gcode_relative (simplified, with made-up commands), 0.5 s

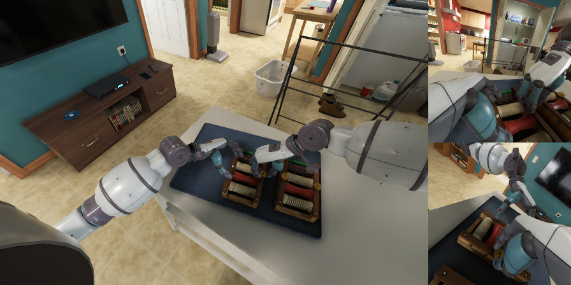R 588 -17 856, 0 -7 -100, -5 100 -7, 14, tips 21 42 152, 34 76 154, 9 75 154. L 584 106 859, 1 -67 -74, -99 7 -8, 84, tips 22 -6 153, 34 -110 155, 9 -110 155. Camera 169 28 1473, 61 23 -76, 36 -93 0

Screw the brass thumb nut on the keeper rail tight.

T1 G91 G1 X-1.5 Y-0.4 Z-0.9 A0.2 B0.0 C-31.7 S0.0
T2 G91 G1 X-0.1 Y0.0 Z0.0 A0.0 B0.0 C0.0 S83.8
T2 M100 (middle) 0.2 -1.2 0.0
